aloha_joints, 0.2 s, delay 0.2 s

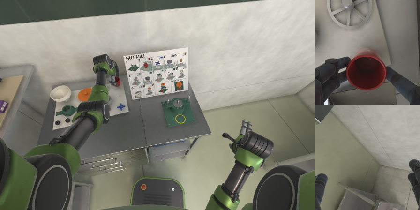R joints 29 -21 141 0 -108 -1, 388 -391 142, 69 -38 -62, 55 -30 78, 126, tips 0 -75 146, 12 74 147, -12 74 147. L joints 12 44 49 12 -55 161, 773 349 78, 0 0 -100, 100 -6 0, 49, tips 0 32 145, 12 -34 147, -12 -32 146. Torso joints 720. Base. Camera 104 5 813, 54 4 -84, 7 -100 0
[0.210, 0.776, 0.850, 0.211, -0.955, 2.813, 0.39, 0.000, 0.032, 0.145, 0.012, -0.034, 0.147, -0.012, -0.032, 0.146, 0.512, -0.361, 2.456, 0.002, -1.892, -0.009, 1.00, 0.000, -0.075, 0.146, 0.012, 0.074, 0.147, -0.012, 0.074, 0.147, 0.720, 0.000, 0.000, 0.000]

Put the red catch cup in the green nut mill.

[0.200, 0.656, 1.084, 0.190, -1.064, 2.850, 0.27, 0.000, 0.022, 0.143, 0.012, -0.024, 0.145, -0.012, -0.023, 0.145, 0.514, -0.362, 2.457, 0.002, -1.891, -0.011, 1.00, 0.000, -0.075, 0.146, 0.012, 0.074, 0.147, -0.012, 0.074, 0.147, 0.720, 0.000, 0.000, 0.000]
